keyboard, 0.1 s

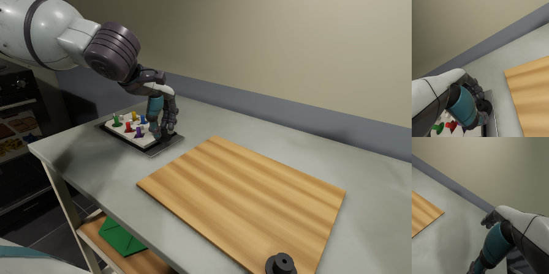R 387 131 99, 0 100 1, 60 0 80, 119, tips 21 -14 152, 30 130 154, 6 130 155. L -117 301 551, 0 100 0, -34 0 -94, 34, tips 21 -31 153, 34 -85 154, 9 -85 154. Camera 362, 1 51 86, 100 -3 0

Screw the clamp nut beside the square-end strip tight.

L> e3 x1
